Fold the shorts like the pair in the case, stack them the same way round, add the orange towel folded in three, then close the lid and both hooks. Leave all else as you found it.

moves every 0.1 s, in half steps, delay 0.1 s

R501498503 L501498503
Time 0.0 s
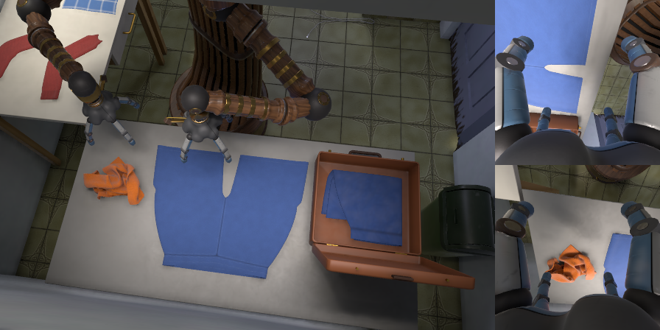C571 R366829413500600500570500428195t500390679i609500679m500609679r391500679e306770497 L459812388500600500430500572196t500610679i610500679m500390679r390500679e552783406

B501501503
B503505511
B506511523
B509516534
B511521544
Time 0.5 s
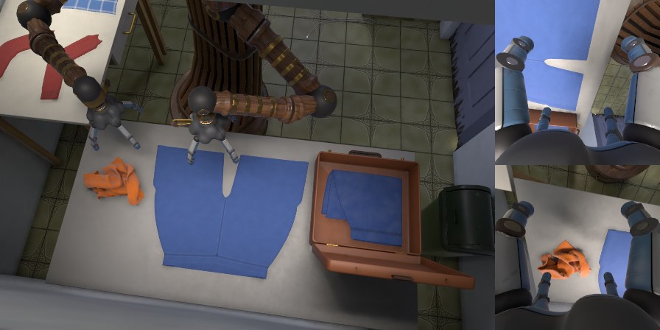C571 R372829406500600500573500432195t500390679i609500679m500609679r391500679e308770490 L466811385500600500427500568196t500610679i610500679m500390679r390500679e557783408

B513526553
B516530561
L500498504 B517532567
B517535572
B518537576
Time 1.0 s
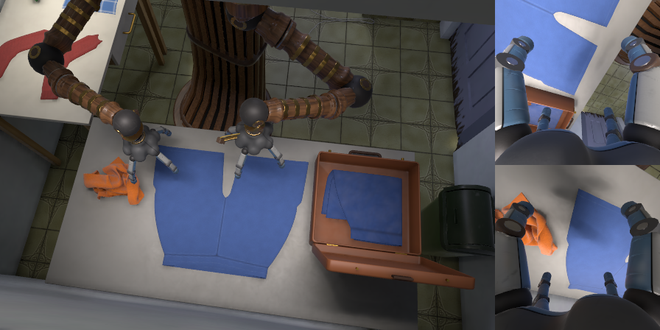C571 R409829375500600500587500450195t500390679i609500679m500609679r391500679e326770446 L505812376500600500413500550196t500610679i610500679m500390679r390500679e587783418

B519537578
R498498504 B519537578
B518537576
B517535573
B516532568
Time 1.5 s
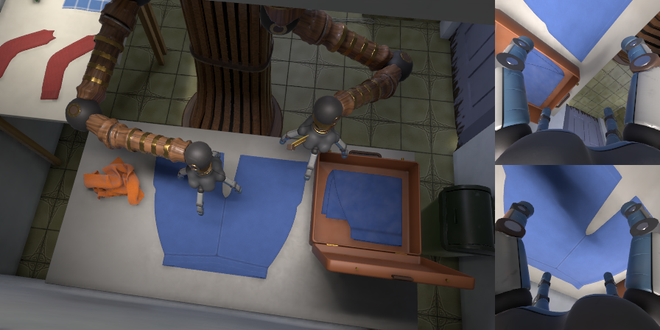C571 R471829348500600501598500480195t500390679i609500679m500609679r391500679e374770385 L562812380500600500402499520196t500610679i610500679m500390679r390500679e629783448

B515529561
R497498503 B513525552
B511520543
B509515533
B506510522
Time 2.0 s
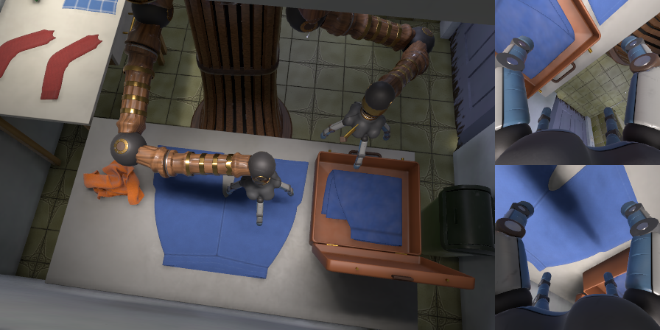C571 R508829343499600500600501497195t500390679i609500679m500609679r391500679e403770363 L592812389499600500400499503196t500610679i610500679m500390679r390500679e645783466

B503505511
hold
hold
hold
hold
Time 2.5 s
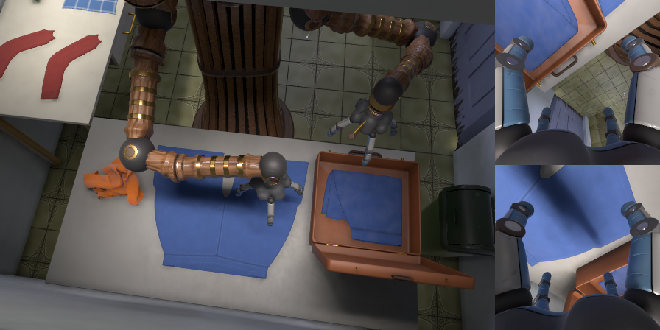C571 R513829342500600500600500500195t500390679i609500679m500609679r391500679e411770358 L596811392500600500400500500196t500610679i610500679m500390679r390500679e648783471

R500500496500502500500t500501500i499500500m500499500r501500500 L494500499500498500500t500499500i499500500m500501500r501500500
R497498488500504500500t500507500i494500500m500494500r506500500 L486500498t500493500i493500500m500507500r507500500
R493498482500506500500t500512500i488500500m500488500r512500500 L479498498500496500500t500488500i488500500m500512500r512500500
R492498479500506500500t500511500i489500500m500489500r511500500 L477498497500494500500t500489500i489500500m500511500r511500500
R493498480498506499500t500508500i489500500m500489500r511500500 L477500497t500492500i489500500m500511500r511500500
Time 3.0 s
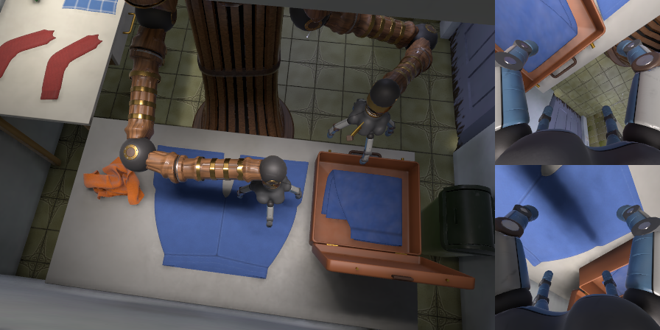C571 R513829339499600501600501497179t500400679i600500679m500600679r400500679e411770358 L593812391500600500400500497180t500600679i600500679m500400679r400500679e648783469

R494498478498506499500t500505500i489500500m500489500r511500500 L476500496500496500500t500495500i489500500m500511500r511500500
R494500473500508500500t500505500i489500500m500489500r511500500 L474500495500494500500t500495500i489500500m500511500r511500500
R493500471500508500500t500506500i489500500m500489500r511500500 L472502494500492500500t500494500i489500500m500511500r511500500
R493500471498508499500t500507500i489500500m500489500r511500500 L469502496500492500500t500493500i489500500m500511500r511500500
R493500471498510499500t500508500i489500500m500489500r511500500 L467502495498492499500t500492500i489500500m500511500r511500500
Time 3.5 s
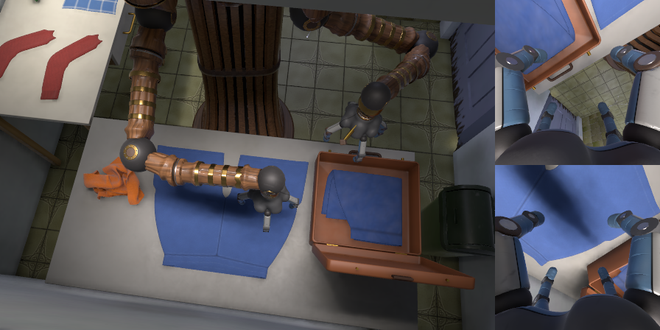C571 R512830331500600501600500490152t500411679i583500679m500583679r417500679e412769358 L587813389500600501400500491153t500589679i583500679m500417679r417500679e648784462

R492502468500510500500t500509500i489500500m500489500r511500500e505492498 L466502494498492499500t500491500i488500500m500512500r512500500
R491502466500510500500t500509500i489500500m500489500r511500500 L466504494500492500500t500491500i488500500m500512500r512500500
R491502466498512499500t500509500i488500500m500488500r512500500 L466504492499492502500t500491500i488500500m500512500r512500500
R491502466498512499500t500509500i488500500m500488500r512500500 L466506492499492502500t500491500i488500500m500512500r512500500
R492502464498512499500t500509500i488500500m500488500r512500500 L466506494500490500500t500491500i488500500m500512500r512500500
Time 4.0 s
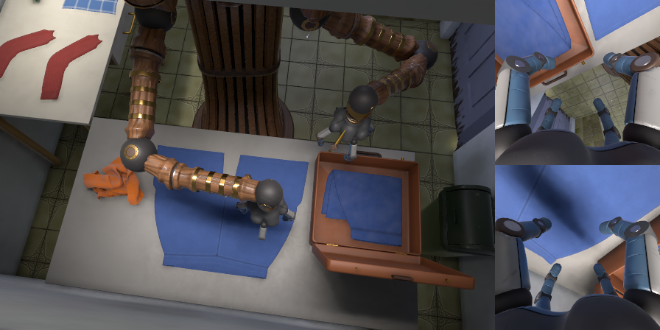C571 R510831321500600501598500479117t500427679i563500679m500563679r437500679e412768358 L577814386500600500402500483117t500573679i563500679m500437679r437500679e646786452

R492504464498512499500t500511500i487500500m500487500r513500500 L464506493500490500500t500489500i488500500m500512500r512500500
R492506464498512499500t500512500i487500500m500487500r513500500 L464508493500490500500t500488500i487500500m500513500r513500500
R492504464500512500500t500512500i487500500m500487500r513500500 L466508494500490500500t500488500i487500500m500513500r513500500
R493504465500514500500t500513500i487500500m500487500r513500500e514492497 L466508494500490500500t500487500i487500500m500513500r513500500
R493506466498514499500t500513499i494500499m500494499r506500499 L466510494497490501500t500487500i494500500m500506500r506500500
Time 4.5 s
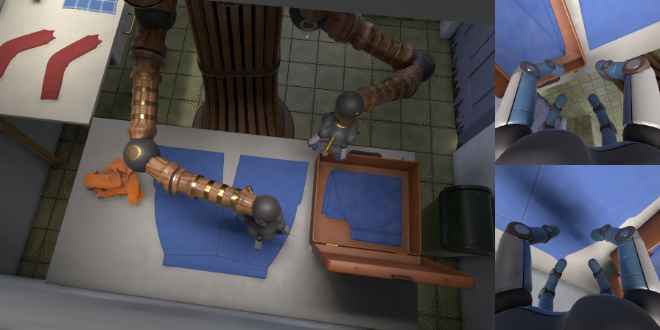C571 R508833310500600501594500467078t500446679i544500679m500544679r456500679e415768357 L568817384500600501404500473079t500554679i544500679m500456679r456500679e643788442

R491506466497514501500t500513499i493500499m500493499r507500499 L468512493497488501500t500487500i494500500m500506500r506500500
R490506467498514499500t500513500 L469512496500488500500t500487500
R492508468498514499500t500504498i490500497m500490497r510500497 L476512494500490500500t500494498i489500497m500512497r512500497
R493508471498512499500t500501500i499500500m500499500r501500500 L486506496t500498500i498500500m500502500r502500500
R496504483498508499500t500501500i500500501m500500501r500500501 L493500501t500498500i501500500m500499500r499500500
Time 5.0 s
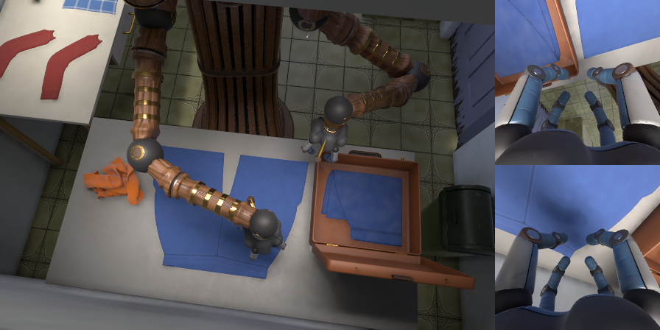C571 R506835300500600501590500455055t500460678i534500677m500534677r466500677e418768357 L562820382500600500407500464053t500539678i534500678m500467678r467500678e640791436

Rt500510498i491500497m500491497r509500497
Rt500500501i502500501m500502501r498500501
Rt500499501
hold
hold
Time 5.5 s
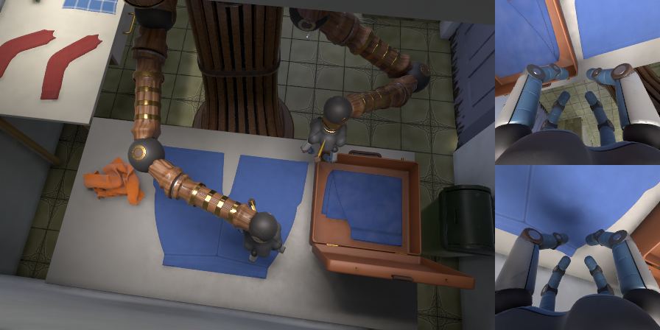C571 R506835300500600500589500454054t500462679i536500679m500537679r464500679e418768357 L561820382500600500407500464054t500537679i537500679m500463679r463500679e640791436

R497498503
R496496505 L498498504
hold
hold
hold
L497498503499500502500
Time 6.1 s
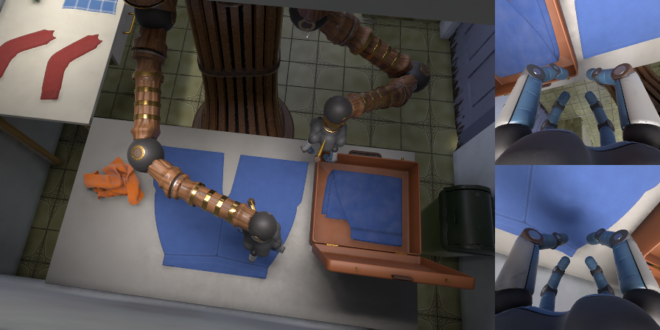C571 R506835300500600500589500454055t500462679i537500679m500537679r463500679e418768357 L561820382500600500407500464054t500537679i537500679m500463679r463500679e640791436

L492502509502502505500
L481508518506504511500e500508515
L470514529509506519500e503508528
L459516539512508527500e503512538
L447514547514508534500e503518549
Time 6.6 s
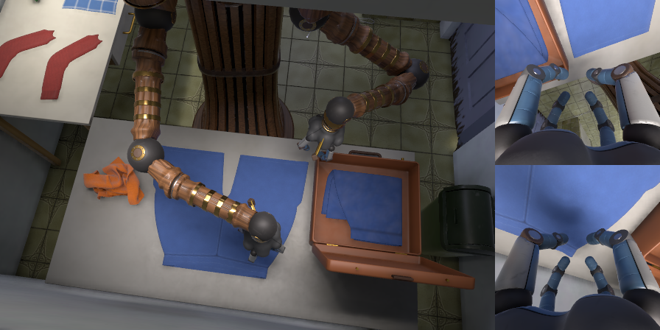C571 R506835300500600500589500454055t500462679i537500679m500537679r463500679e418768357 L555823388486599507406489468054t500537679i537500679m500463679r463500679e640793442

L436510553514508543500e501520559
L428502556514506549500e499522567
L423490554514502554500e495524572
L421476547513500556500e492526570
L425464538510496557500e487526571
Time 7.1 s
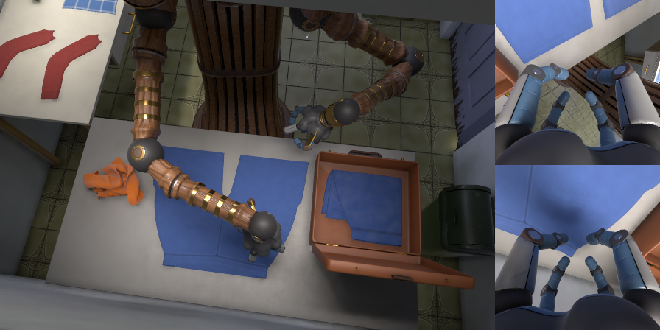C571 R506835300500600500589500454055t500462679i537500679m500537679r463500679e418768357 L534822402446582520418453469054t500537679i537500679m500463679r463500679e640799460

L434456528509492556500e487524571
L442452519508490553500e485524565
L452452510506488546500e482522558
L463456504505488539500e482518547
L474462500502490531500e486516538
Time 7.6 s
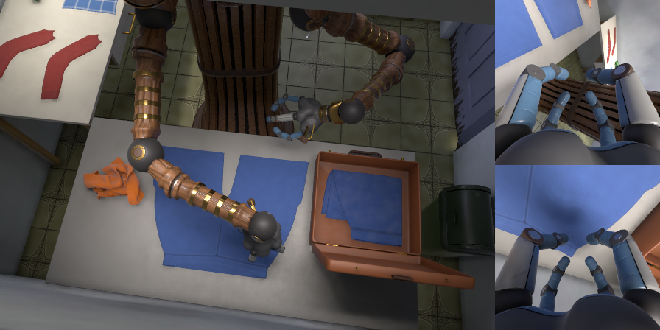C571 R506835300500600500589500454055t500462679i537500679m500537679r463500679e418768357 L519809406415549517448425459055t500537679i537500679m500463679r463500679e636804476

L484474497501492522500e490512524
L491486501502496512500
L495494502
hold
hold
R497500501 L483502499494502499500e479530489
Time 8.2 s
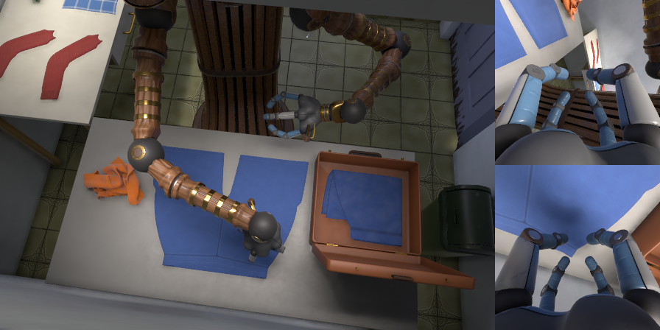C571 R506835300500600500589500454055t500462679i537500679m500537679r463500679e418768357 L517805405409540515458420457055t500537679i537500679m500463679r463500679e635805479

R498500499500502500500 L466506494487502499500e460554476
R496502498 L448508489483504499500e465548459
R496502498500502500500 L441510486479506498500e475534446
R497502497500504500500 L434514482473508497500e477528436
R499502497500504500500 L429516478471508496500e475528433
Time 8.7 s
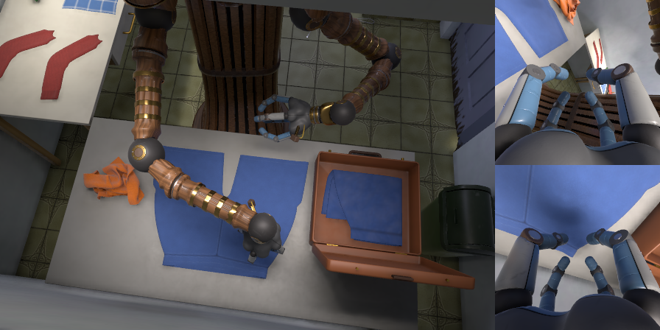C571 R506836299500600500588500453055t500462679i537500679m500537679r463500679e419768357 L506807402410543513456415471055t500537679i537500679m500463679r463500679e627817468

R499502497500504500500 L431516477469508496500e472526434
R497502497500504500500 L437516475468508497500e471524440
R495504496500504500500 L442516473468508497500e474522443
R497504497498504499500 L446516473467508497500e475518448
R498504495498504499500 L454516471467508497500e474514454
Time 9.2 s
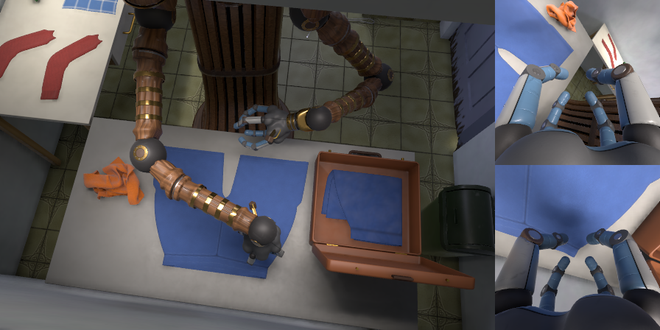C571 R505837298500600501586500449055t500462679i537500679m500537679r463500679e420768357 L490812396412547509452412497055t500537679i537500679m500463679r463500679e620822454

R498504495500504500500 L458516471468508497500e476512459
R498504495500506500500 L462516471468508497500e479510463
R496504494500506500500 L465516470468508497500e477512468
R496504494500506500500 L468516467468506497500e465524481
R496506494498506499500 L472516468468506497500e451536492
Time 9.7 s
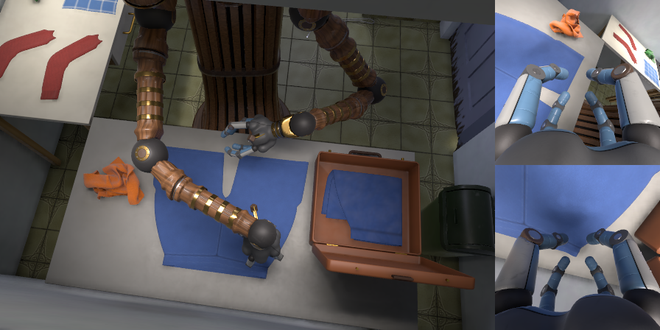C571 R505839295500600500584500445055t500462679i537500679m500537679r463500679e421769357 L479817387414551502451417527055t500537679i537500679m500463679r463500679e614825443

R496506494498506499500 L477514468468508497500e445540501
R497506492500506500500 L479514467468508497500e445538502
R497506492500506500500 L482516466468508497500e446536505
R497506492500506500500 L485518465469508496500e446532505
R497506492500506500500 L485514465469508496500e447528506
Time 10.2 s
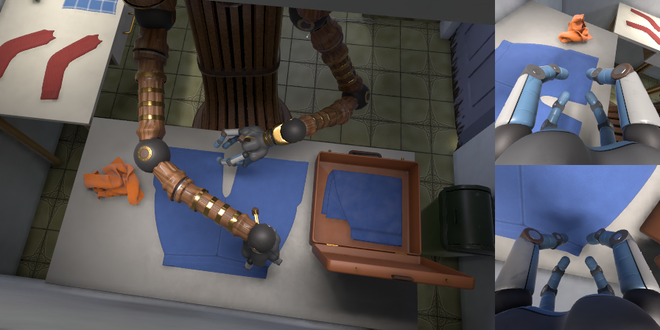C571 R505841292500600500580500440055t500462679i537500679m500537679r463500679e423769357 L472822376415552493454431556055t500537679i537500679m500463679r463500679e597837443

R497506492498506499500 L486516466469508496500e449528508
R497508492498506499500 L489516465468508497500e450526509
R495508491500506500500 L492516464468508497500e452524510
R497506492500506500500 L492514464468508497500e452522510
R497506492500506500500 L493514466471508496500e450520509
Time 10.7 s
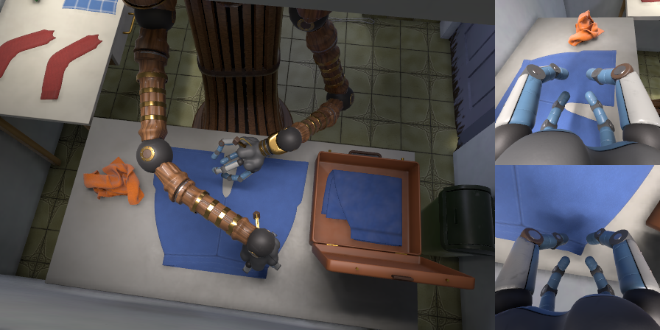C571 R504844289500600501576501436055t500462679i537500679m500537679r463500679e425770357 L470826365415551485458452577055t500537679i537500679m500463679r463500679e584844446

R497504497498504499500 L495508476482504497500e447518508
R496500498498502499500 L497502486493500495500e446518505
L499500493e444516504
R497498501500502500500 L499502497500498496500e445516507
L502506501502498496500e441516512
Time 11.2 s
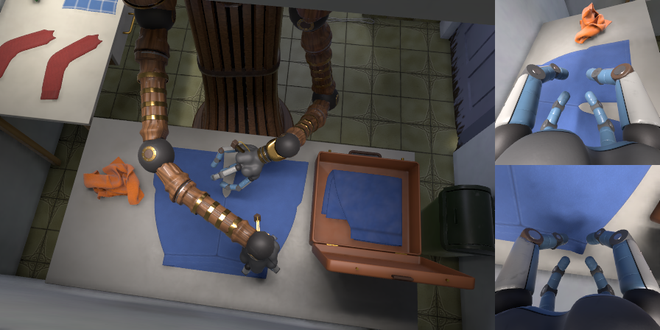C571 R504845288500600500575500434055t500462679i537500679m500537679r463500679e426770358 L469828360416551482460462583055t500537679i537500679m500463679r463500679e572848448

R499500502 L507520505502498494500e414520528
R497500501 L505528509503500493500e379520538
R497500501 L498516504e360512527
R497498501500502500500 L495498496500500496500e351500508
L496484489498502495500e350490490
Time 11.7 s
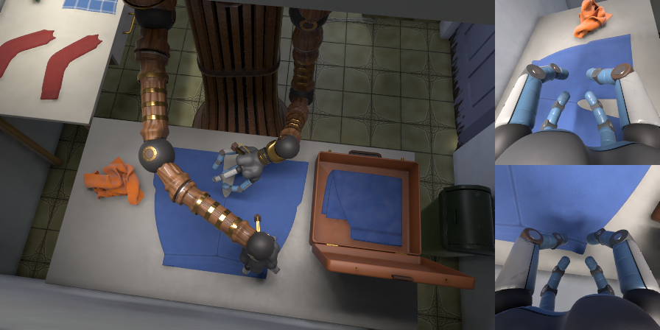C571 R504845288500600500574500433055t500462679i537500679m500537679r463500679e426770358 L470832359418554482458463583055t500537679i537500679m500463679r463500679e541852456

R500500500 L499484487
L499492491500500496500
R499500502 L500500496501500494500
R499498502 L502500496
R499500502500502500500 L502502494500500496500
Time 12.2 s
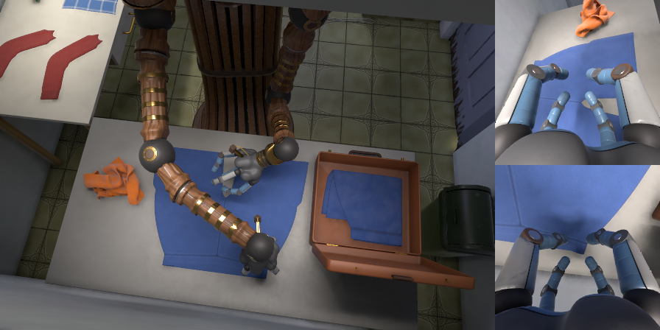C571 R504845288500600501574500432055t500462679i537500679m500537679r463500679e426770358 L470830356419557483458465583055t500537679i537500679m500463679r463500679e525850453

R500500500 L507504488501500492500
R499500497500502500500 L513504484503500488500
R497502497 L517504481502498486500
R498502499497502501500 L517502481502500486500e476488464
R500502500497504501500 L518502484503500488500e506494461
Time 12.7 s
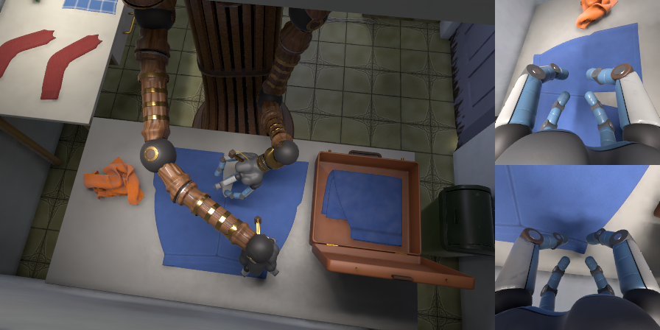C571 R503846286500600501572500431055t500462679i537500679m500537679r463500679e427770358 L473831351425564484454468583055t500537679i537500679m500463679r463500679e515847446

L517500490502500490500e526500470
L514498497501500494500e532504481
R499498502 L510496502500500496500e530504487
L508500506502500496500e530504491
R500500500500502500500 L509500504502500496500e529502488
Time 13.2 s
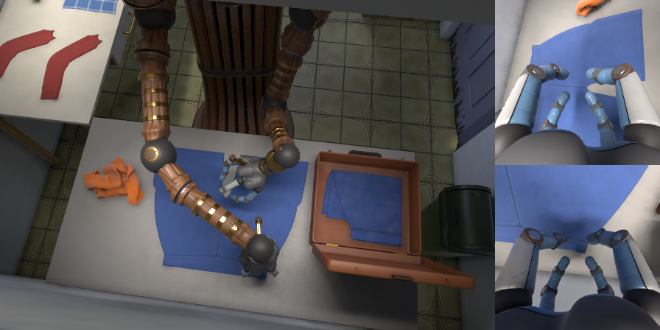C571 R503847286500600500571500430055t500462679i537500679m500537679r463500679e427770358 L477831349430570485452470583055t500537679i537500679m500463679r463500679e523848441

R500500500 L510498502502500496500e530502487
L510498502502500496500e528502486
R497498501 L512498503502500496500e530502487
R497500501500502500500 L511500505502500496500e529502488
L509498504502500496500e527500488
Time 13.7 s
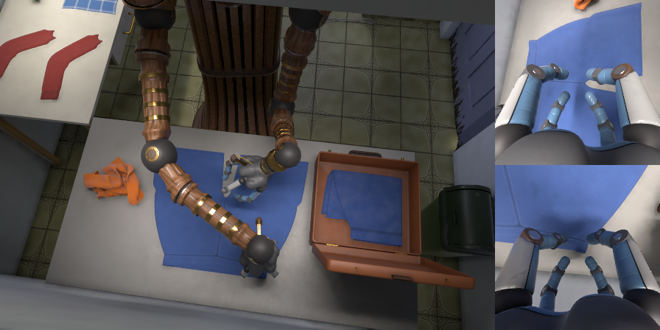C571 R503847286500600500571500429055t500462679i537500679m500537679r463500679e428770358 L480832349433573486451470582055t500537679i537500679m500463679r463500679e530848438

R500500500 L507496503500500496500e528498486
L510496502500500496500e528498486
L511500505502500496500e530498487
R499498502500502500500 L511500505503500497500e530498487
L510498507502500496500e530498487
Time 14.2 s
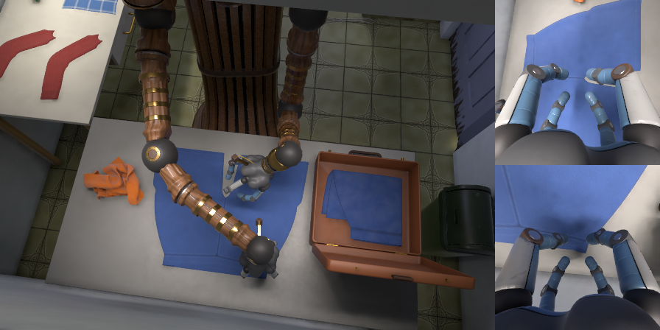C571 R503847285500600500570500429055t500462679i537500679m500537679r463500679e428770358 L483832350436576487450472582055t500537679i537500679m500463679r463500679e538848436

R499500502 L511496509502502496500e531498489
R497500501 L512496507e531496489
L512496507502500496500e532496487
R498500499 L512498507502500496500e533496488
R498498499500502500500 L512498507502502496500e533496488
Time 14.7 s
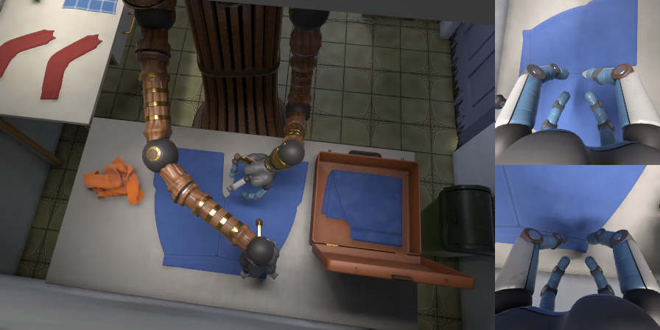C571 R503848285499600500569501428055t500462679i537500679m500537679r463500679e429771358 L487831351439578488449472581055t500537679i537500679m500463679r463500679e546848434

R499498502 L512496507502502496500e532494487
R499500502 L511496509502500496500e532494487
L511498509502500496500e531494489
L512498507502500496500e532494487
R497498501500502500500 L512496507502500496500e530492487
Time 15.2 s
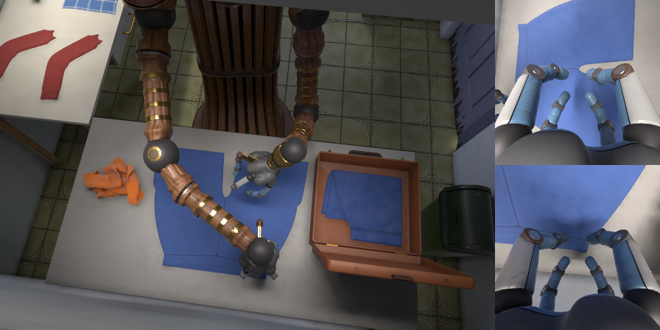C571 R503848284499600500569501427055t500462679i537500679m500537679r463500679e429771358 L490831353442580489448473581055t500537679i537500679m500463679r463500679e554847432

R498500499 L514498508502502494500e532490487
R498500499 L520496513503502493500e546486485
R498500499498502499500 L529494519503500493500e563484486
R498502499 L535494524504500491500e572480485
R498502499500502500500 L535494524505502489500e572476483
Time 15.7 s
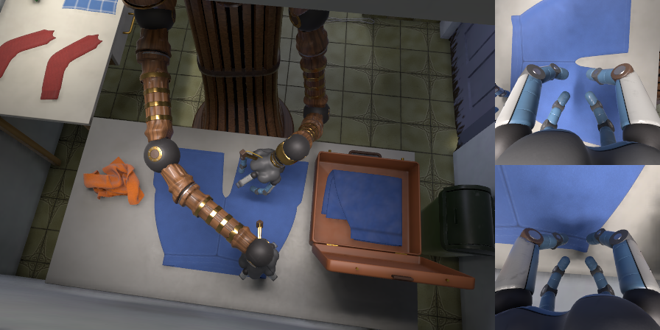C571 R503849284499600500568500426055t500462679i537500679m500537679r463500679e430771358 L496831356446584491447475581055t500537679i537500679m500463679r463500679e565845430

R499502497500504500500 L544492530506502487500e586468482
R497502497500504500500 L560492539507502483500e607456483
R497504497500504500500 L572492546508502482500e621444487
R497504497500506500500 L576492550511502481500e622434489
R497504497 L579490549512502477500e616426489
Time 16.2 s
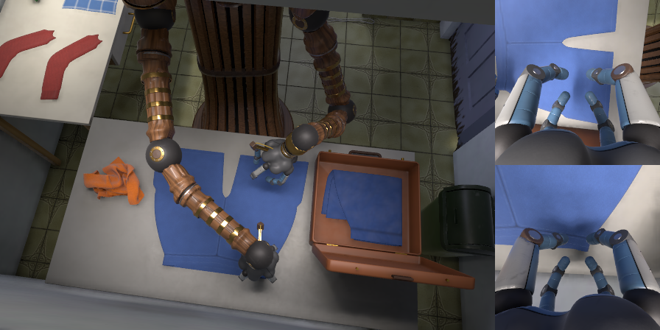C571 R503850282499600500565501424055t500462679i537500679m500537679r463500679e431771358 L511830365458591495444479580055t500537679i537500679m500463679r463500679e590835428

R495502496498504499500 L577490544511502474500e608418486
R495502496498504499500 L573498538509502473500e601414487
R495502496500504500500 L567510531504502471500e596408489
R497502497 L560522523500502470500e587406490
R498502499500502500500 L549532517498502473500e573406488
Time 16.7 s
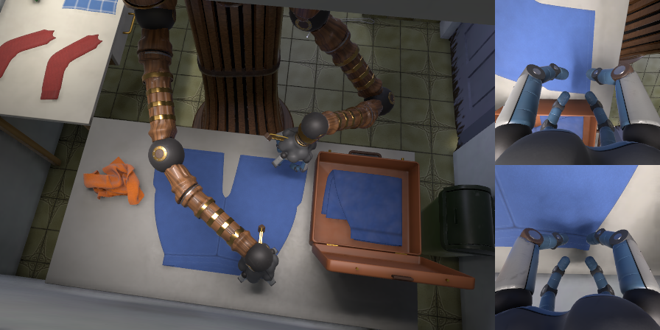C571 R502851280499600500562501421055t500462679i537500679m500537679r463500679e434771358 L534831377484599501440490579055t500537679i537500679m500463679r463500679e624809426

R498502499 L538534512499500478500e558416486
R496500498498502499500 L527528509498500484500e541428485
L515516506499500491500e526450489
R497498503500502500500 L505504504e509476493
hold
